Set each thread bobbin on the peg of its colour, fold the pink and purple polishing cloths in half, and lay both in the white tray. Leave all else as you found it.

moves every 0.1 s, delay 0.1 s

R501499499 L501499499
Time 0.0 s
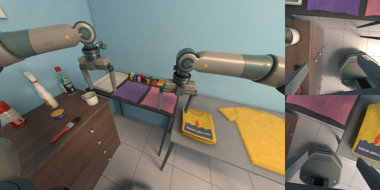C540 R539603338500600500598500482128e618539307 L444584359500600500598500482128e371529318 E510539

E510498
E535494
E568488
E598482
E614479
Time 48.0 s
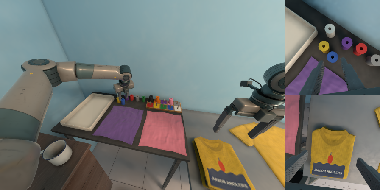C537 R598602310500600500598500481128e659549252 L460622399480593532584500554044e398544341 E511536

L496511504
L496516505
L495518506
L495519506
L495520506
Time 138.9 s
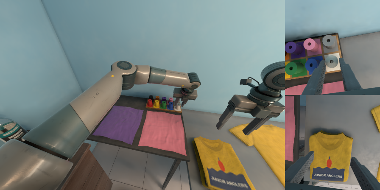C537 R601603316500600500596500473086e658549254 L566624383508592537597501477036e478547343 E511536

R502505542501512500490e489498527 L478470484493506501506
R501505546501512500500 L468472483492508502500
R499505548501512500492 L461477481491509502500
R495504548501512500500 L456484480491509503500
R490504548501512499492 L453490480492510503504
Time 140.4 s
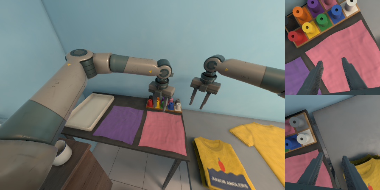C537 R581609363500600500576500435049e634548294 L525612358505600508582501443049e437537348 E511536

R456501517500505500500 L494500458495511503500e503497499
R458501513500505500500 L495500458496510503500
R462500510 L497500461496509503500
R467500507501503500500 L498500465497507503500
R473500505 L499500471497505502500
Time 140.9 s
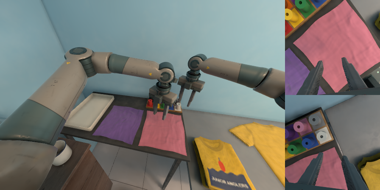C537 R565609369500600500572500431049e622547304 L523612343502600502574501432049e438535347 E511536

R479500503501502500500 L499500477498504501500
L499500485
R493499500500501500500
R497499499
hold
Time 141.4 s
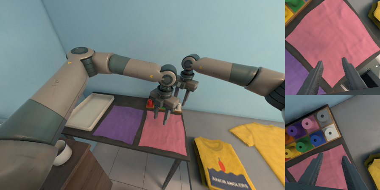C537 R559610370500600500571500429049e617547308 L523612336500600500571500429049e439535347 E511536

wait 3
L500499499
hold
hold
B500500503
B500500513
B500500528
L498500499500500500500 B500500542
B500500553
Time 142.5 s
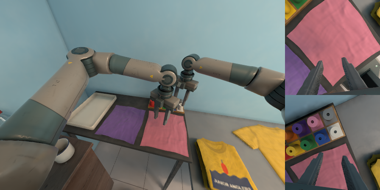C537 R559610370499600500570501429049e616547308 L523612336500600500571500429049e439535348 E511536

B500500563
L499499499 B500500570
B500500574
B500500574
B500500572
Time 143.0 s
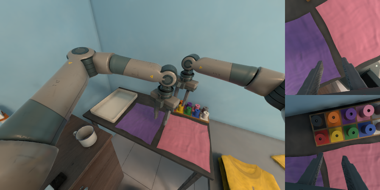C537 R559610370500600500570500429049e617547308 L523612336500600500571500429049e440535347 E511536

B500500566
B500500558
B500500546
B500500533
B500500519
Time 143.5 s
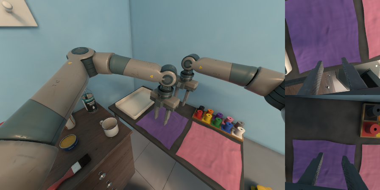C537 R559610370500600500570500429049e617547308 L524612336500600500571500429049e440535347 E511536

hold
hold
hold
hold
hold
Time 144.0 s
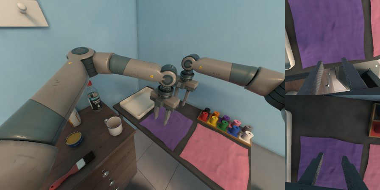C537 R559610370500600500570500429049e617547308 L523612336500600500571500429049e440535348 E511536

R499505499 L499505499
R499513499 L499512499
R500525500 L499523499
R500533500 L499531500
R499540501 L499536500500501500500
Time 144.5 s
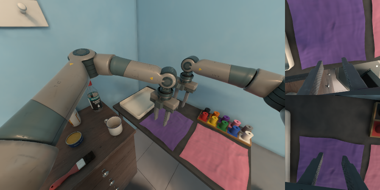C537 R559613370500600500570500429049e617549308 L523615336500600500571500429049e440537348 E511536

R499542500500501500500 L499538500
R499543500 L499539499
R499542500 L499538499
R499536500 L499533499e502521503
R499528500 L499526499e502516502
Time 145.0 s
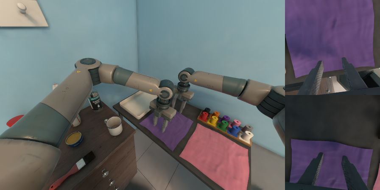C537 R559629371500600500570500429049e617558309 L523630336500600500570500429049e441547350 E511536

R499518500 L499516500e502509501
L499508499
R500503499
hold
hold
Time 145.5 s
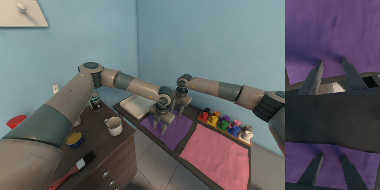C537 R559637371500600500570500428049e617563309 L523637336500600500570500429049e442551350 E511536

hold
hold
R499500499 L500500499
R499501499 L500501499
L500502499
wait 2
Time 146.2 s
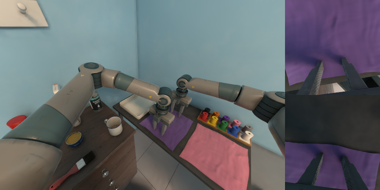C537 R559638371500600500570500428049e617563309 L523638336500600500570500429049e442551350 E511536

L499499499
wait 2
R500500499
R500501499 L499501499
R500502499 L499502499
R500503499 L499503499
L499504500
L499503500
hold
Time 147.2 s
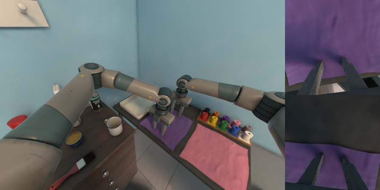C537 R559638371500600500570500428049e617564309 L523638337500600500570500429049e442551351 E511536

hold
L499502499
R500502499
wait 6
R500502499500500500493 L499502499500501500492
hold
hold
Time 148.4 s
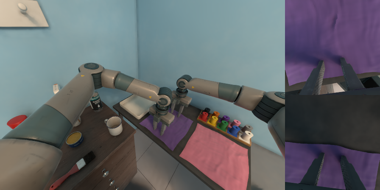C537 R559638371500600500570500428043e617563309 L523638337500600500570500428042e442551351 E511536

L499502500500500500500
R499502499500500500495 L499502500500500500496
hold
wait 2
R499502499500500500493 L499503499500500500493
hold
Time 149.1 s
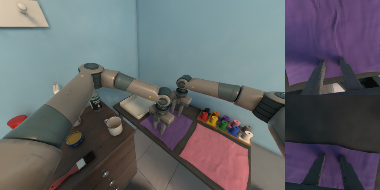C537 R559638371500600500570500428039e617563309 L523638337500600500570500428039e442551351 E511536

L499502499
hold
R499502499500500500495 L499502499500500500495
hold
R500499499 L499499499
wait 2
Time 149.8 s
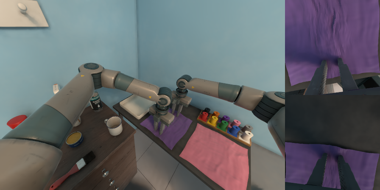C537 R559638371500600500570500428028e617563309 L523638337500600500570500428028e441551351 E511536

hold
L500500499
hold
R499500499
R499501499 L500501499
R499502499 L500502499
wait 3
R499503499
L500503499
R499502499
R499502499500500500490 L500502499500500500490
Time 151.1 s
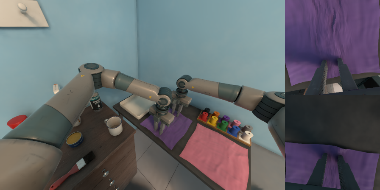C537 R559638371500600500570500428027e617563309 L523638337500600500570500428028e442551351 E511536

R499502499500500500490 L500502499500500500490
R500502499500500500491 L499502500500500500491
R500502499500500500491 L499502500500500500491
R500503499500500500495 L499502500500500500493
R500502499500500500495 L499502499500500500495
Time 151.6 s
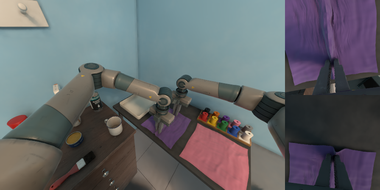C537 R559638371500600501570500428010e617563309 L523638337500600500570500428010e442551351 E511536

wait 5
R500503499
L499503499
R500502499
L499502499
hold
hold
L499503499
hold
R500503499 L499502499
hold
R500502499
hold
L499503499
hold
hold
L499502499
R500503499
hold
hold
R500502499 L499503499
hold
hold
L499502499
hold
R500503499
hold
R500502499 L499503499
hold
hold
L499502499
hold
R500503499
L499503499
R500502499
hold
L499502499
hold
R500503499
hold
R500502499 L499503499
hold
hold
hold
R500500499 L499500499
R500497499 L499497499
R499493500499500500500 L499493500
R499488500 L498489500
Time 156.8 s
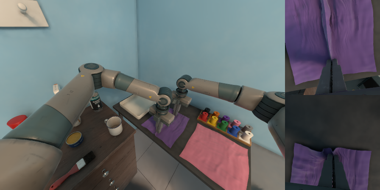C537 R559638371500600501570500428003e617563309 L523638337500600500570500428003e442552351 E511536

R497483501 L498484501
R497479501 L497481501
R495477503 L496478502501500500500
R494475505501499501500 L495476503501500501500
R492473506502499502500 L493474504502500502500
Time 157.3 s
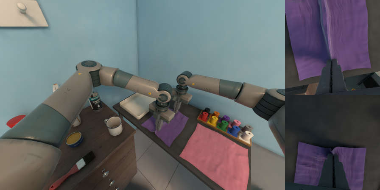C537 R558632372500600500570500428002e616560309 L522632337500600500570500428003e440548350 E511536

R491472507504499504500 L492474506503499503500
R490473508504499504500 L491473507504499504500
R489473510505499505500 L490473508505499505500
R487474511505499505500 L489474509505499505500
R486476512505499505500 L488476509505499505500
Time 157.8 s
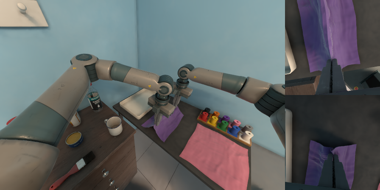C537 R555622375495600504570506429002e615556310 L519622340496600504570506429003e439541349 E511536

R485478512505499505500 L487478510504499505500e499480495
R484480513505499505500 L486479511505499505500e498481495
R483482514505499505500 L484481512505499506500
R483483515505499505500 L483482513505499506500
R481484516506499505500 L482484514505499506500
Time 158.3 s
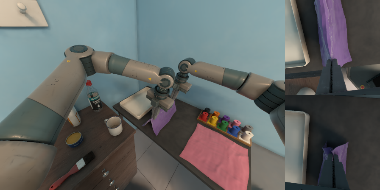C537 R549614380489599510571515431002e614554310 L515614344490599511570515431003e439533347 E511536

R481485517506499505500 L481485515506498506500
R480487516506499505500 L481487515506498506500
R481489516505499505500 L482489515505498505500
R483491515505499505500 L483491514504499505500
R485493513504499504500 L486493512504499504500
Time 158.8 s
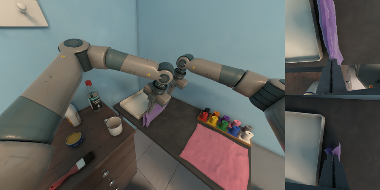C537 R542608387482597517570525433002e611553312 L508608350482597517570525434003e437528345 E511536

R488495510503499503500 L488494510
R491496507502499502500 L491495507502499502500
R494497504 L494497504
L497498501501500501500
R499499500501500500500 L498499500
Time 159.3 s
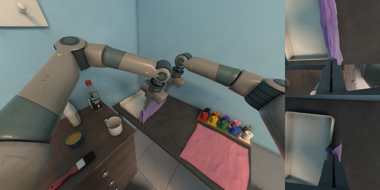C537 R538607391478595520570530435002e608553314 L504606354478595520570530435003e435526345 E511536

hold
R500499499
hold
hold
hold
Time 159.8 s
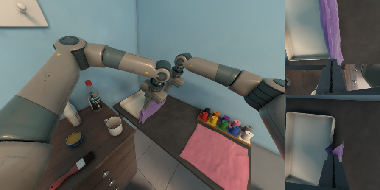C537 R537607391478595520570530435002e608553314 L503606355478595521570531435003e435526345 E511536

hold
hold
hold
hold
hold
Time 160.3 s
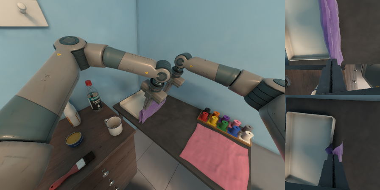C537 R537607391478595520570530435002e608553314 L503606355478595521570531435003e435526344 E511536

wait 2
R501500498 L501500498
R502501497501500501500 L502501497
R503502496 L503503496501500501500
R504504495 L504504495
R504505494502500501500 L505505494501500502500
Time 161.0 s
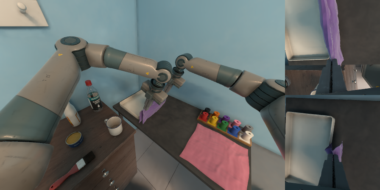C537 R538607391477595521570531436002e609554313 L504607354477595521570531435003e436526345 E511536

R506506493502500502500 L505506493501500502500
R507507492502500502500 L507507492502500502500
R509508491502500502500 L508508491
R509508490502500502500 L510509489502500502500
R511509489502500502500 L511510488502500502500
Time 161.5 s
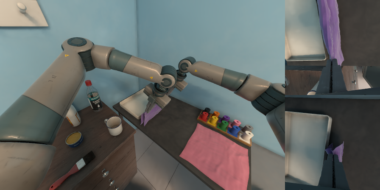C537 R540610388475594523569534436002e614556311 L507610352475594523569534436003e441527345 E511536

R511509488502500502500 L512510487502500502500e523502500
R512510488502500502500 L511510488502500502500
R511511488502500502500 L511511488502500502500
R511511488502500502500 L511511488502500502500
R510512489502500503500 L511512489502500502500
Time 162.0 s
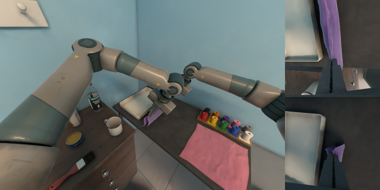C537 R545614384472593526568538437002e621560306 L511614348472593526568538437003e449528345 E511536

R511512489502500503500 L510512489502500502500
R510513489502500502500 L510513489502500502500
R510513490502500502500 L509513490502500502500
R509514490502500502500 L509514490502500502500
R509514491502500502500e513509488 L508514490502500502500
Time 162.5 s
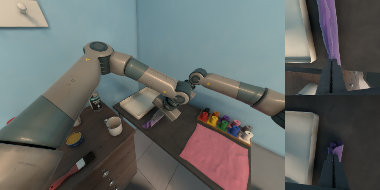C537 R549620380469591528567542438002e628565300 L515620344470591528567542438003e457531345 E511536

R508514491502500502500 L509515490502500502500
R508514490502500502500 L508514490502500502500
R508515490502500502500 L508515491
R508515491502500502500 L508515491502500502500
R508515491 L508515491
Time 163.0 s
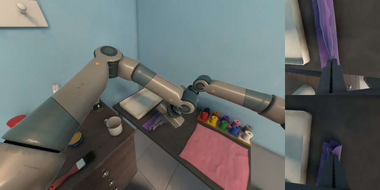C537 R553626377467589531565545439002e633568295 L519626340467589531566545439003e465534344 E511536

R508514491502500501500 L508515490
R508514491501500501500 L508514491501500501500
R507512491 L507513491
R507511492 L507511492
R506510492 L506510492
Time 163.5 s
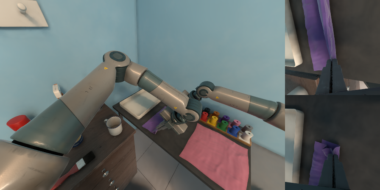C537 R556631374465588532565547440002e637572290 L522631337465588532565547440003e472538343 E511536

R505509493 L505508493
R504507494 L504507494
R504505496 L503506495
R503504496 L503505496
hold
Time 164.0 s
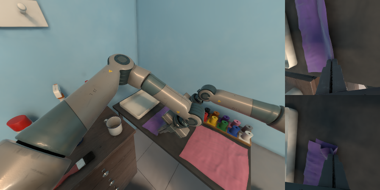C537 R558635372465588532565547440002e639574288 L525635335465588532565547440003e476541343 E511536

hold
hold
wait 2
R500500499 L500500498
R502500497 L501500497
R504500495 L504500495
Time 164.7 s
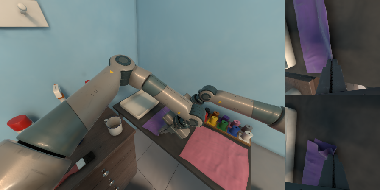C537 R559635371465588532565548440002e640575287 L525635335465588532565547440003e477542343 E511536

R506500493 L505499493
R507500492 L507498492
R508499492 L508498491
R508498491 L508498491
R507498491 L507499491
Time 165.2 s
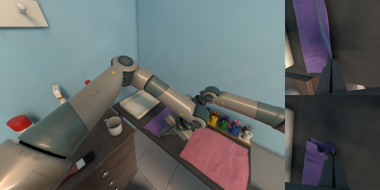C537 R561635369465588532565547440002e642575284 L528635332465588532565547440003e479542342 E511536

R506498492 L506499492
R505499494 L505499494
L503499496
R501499498
hold
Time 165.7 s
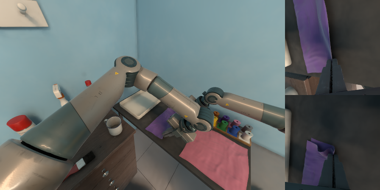C537 R564635367465588532565547440002e644574281 L530635330465588532565547440003e482542340 E511536

hold
R499498499500500500513 L499499499500500500513
L499498499
hold
R499498499
hold
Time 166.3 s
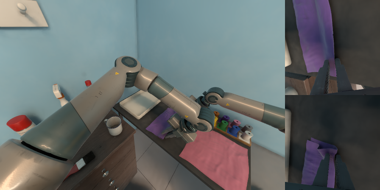C537 R564635366465588532565547440015e644574281 L531635330465588532565547440016e483542340 E511536

hold
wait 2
R501494497500500499500 L501495497500500499500
R504489495499500498500 L503490495499500499500
R508482491 L508482491498500498500
R512476487497500497507 L512476487497500497507
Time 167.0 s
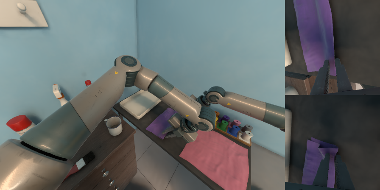C537 R565633366466588532565547440015e644573281 L531633329466589531565546440016e483542340 E511536

R518470481495501494500 L518470481495500494500
R524465475492501491515 L524466476492500491508e497483497
R529464470490501489500 L528464471490501489500e496485498
R533466466488501488507 L532466468489501488507
R536474464488501487500 L535474465488501487500
